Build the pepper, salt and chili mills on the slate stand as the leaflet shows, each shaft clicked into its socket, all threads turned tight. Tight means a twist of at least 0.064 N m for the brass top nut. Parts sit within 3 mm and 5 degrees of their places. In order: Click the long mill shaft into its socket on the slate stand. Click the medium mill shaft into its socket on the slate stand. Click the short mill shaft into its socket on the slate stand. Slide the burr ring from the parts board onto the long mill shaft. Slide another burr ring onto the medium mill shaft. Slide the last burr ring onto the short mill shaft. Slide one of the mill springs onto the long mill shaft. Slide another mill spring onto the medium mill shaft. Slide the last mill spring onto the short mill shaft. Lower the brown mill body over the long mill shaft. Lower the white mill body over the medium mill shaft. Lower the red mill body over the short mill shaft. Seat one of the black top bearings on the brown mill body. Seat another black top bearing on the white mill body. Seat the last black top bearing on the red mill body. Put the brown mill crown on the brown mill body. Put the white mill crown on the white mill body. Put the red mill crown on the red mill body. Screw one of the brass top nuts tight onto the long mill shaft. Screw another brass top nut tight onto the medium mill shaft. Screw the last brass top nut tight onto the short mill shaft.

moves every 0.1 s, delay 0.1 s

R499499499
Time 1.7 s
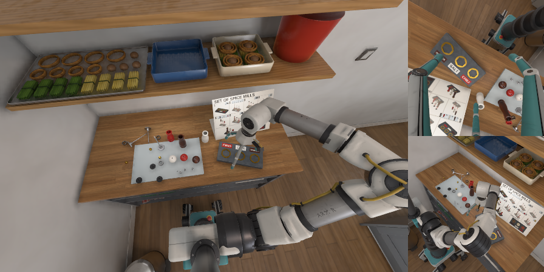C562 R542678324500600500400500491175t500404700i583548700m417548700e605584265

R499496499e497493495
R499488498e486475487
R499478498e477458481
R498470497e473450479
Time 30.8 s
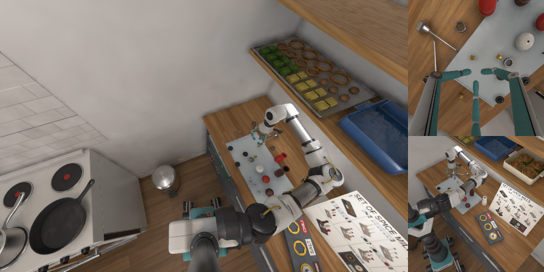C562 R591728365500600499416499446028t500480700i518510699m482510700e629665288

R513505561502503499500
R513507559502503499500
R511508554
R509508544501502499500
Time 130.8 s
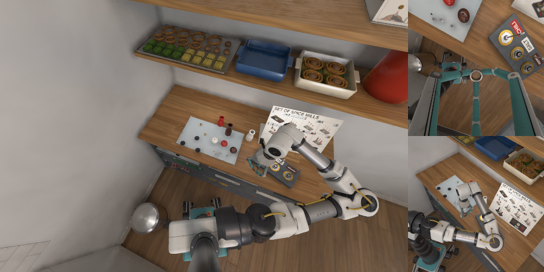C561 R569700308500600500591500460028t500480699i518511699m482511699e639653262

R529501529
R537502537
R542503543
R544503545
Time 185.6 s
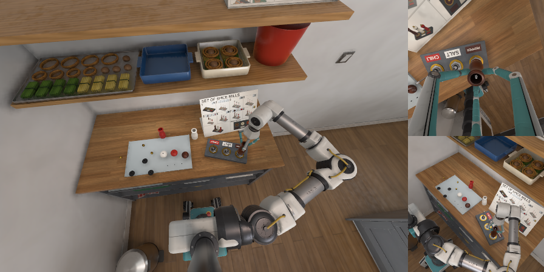C562 R560709346500600500559500419032t500477699i520512699m481511699e628645290

R499522498
hold
hold
hold
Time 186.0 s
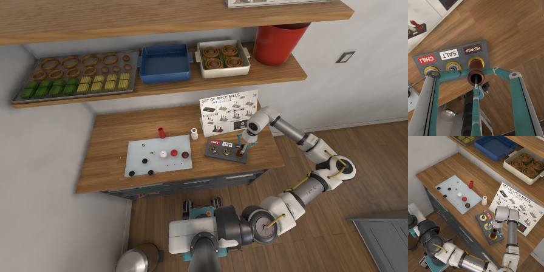C562 R560717346499600500559500419032t500477699i520512699m481511699e629648290

R499499499
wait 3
R499499499500501500500t500508498i489494497m511493497
Rt500501500i500500501m500500501
Rt500499500i501500500m499500500
R499497499t500498500i501501500m499501500
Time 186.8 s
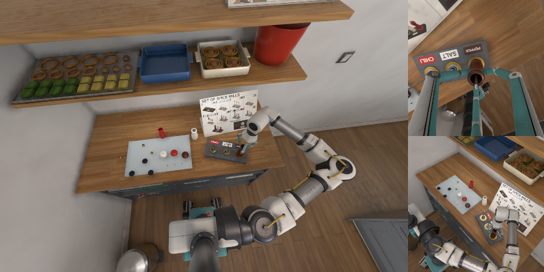C562 R560717346499600500558500419034t500477699i520512699m481512700e629648290

R499486499500499500500t500498500i501501499m499501499
R498471499t500498500i502501500m498501500
R497454499t500492500i507504500m492504500
R495445498t500490500i509504500m491505500
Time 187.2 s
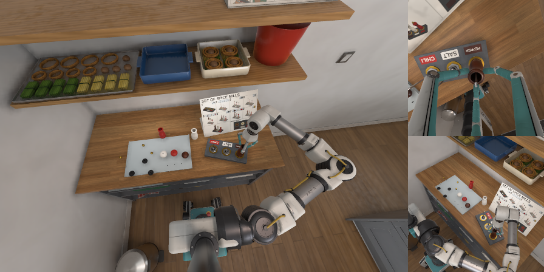C562 R560715346499600500559500419038t500474699i522514699m479513700e628647289

R487448499t500493500i507503500
R477459499
R461476499e481485525
R448490499e475484531
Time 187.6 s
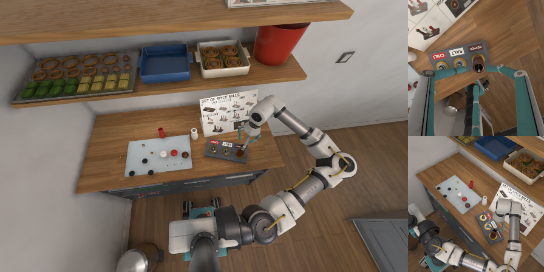C562 R557697346499600500559501419058t500465699i531518699m470518700e626642293

R437503498
R432511497
R431517496500500500500
R431520496
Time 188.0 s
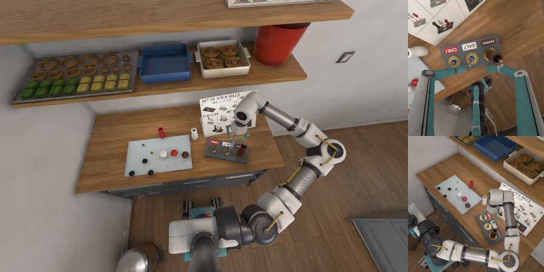C562 R538696346500600500559500419058t500465699i531518699m469518700e615637306

R432521496
R432523497e452501536
R433525501
R435528506
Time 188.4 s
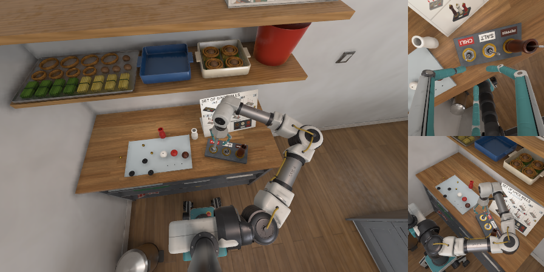C562 R515703345500600499559500419058t500465699i531518699m469518700e599636320

R439531513
R443534520
R448535528501500500500
R452536534
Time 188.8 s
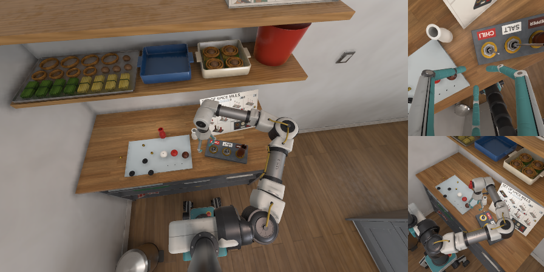C562 R495714349500600499559499419058t500465699i531518699m469518700e581640331

R456533539
R459529540
R467521535
R475514527
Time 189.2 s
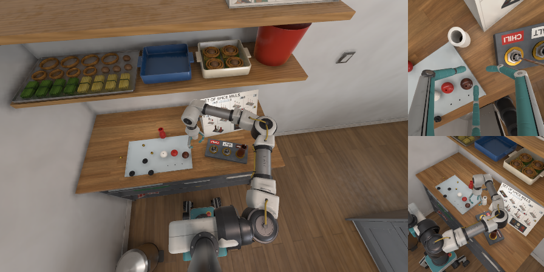C562 R481725360500600499559499419058t500465699i531518699m469518700e564646337

R486506515
hold
hold
hold
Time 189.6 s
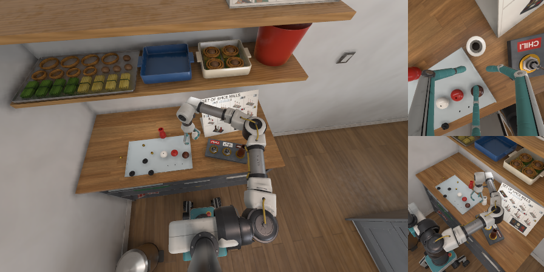C562 R474730369500600499559499419058t500465699i531518699m469518700e557649338

hold
R499499499
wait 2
R504502510
R509504521
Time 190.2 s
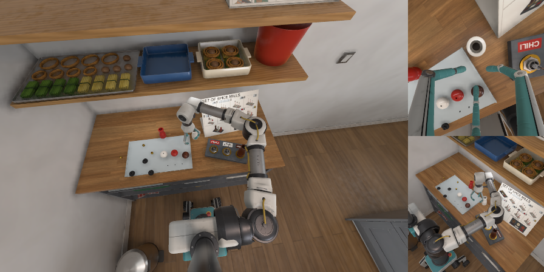C562 R474730370500600500559500419058t500465699i531518699m469518700e557649338

R514505531
R515503535
R514500532
R511499526
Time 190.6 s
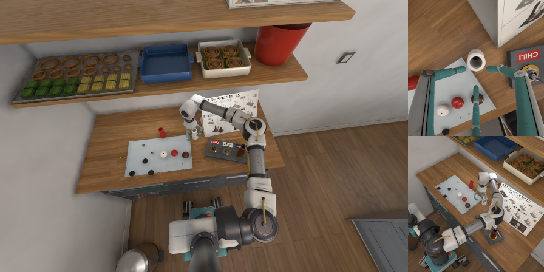C562 R477731377500600500559500419058t500465699i531518699m469518700e557651338

R506498515
hold
hold
R499499499
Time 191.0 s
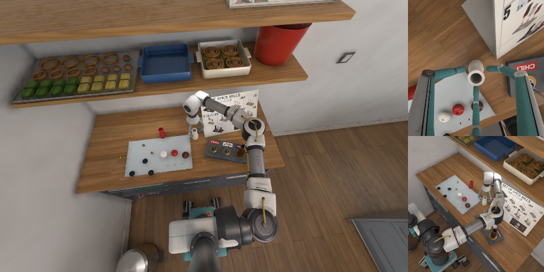C562 R481731385500600500559500419058t500465699i531518699m469518700e556651338

hold
hold
Rt500505500i496498500m505497499
hold
Rt500505500i496498500m505497500
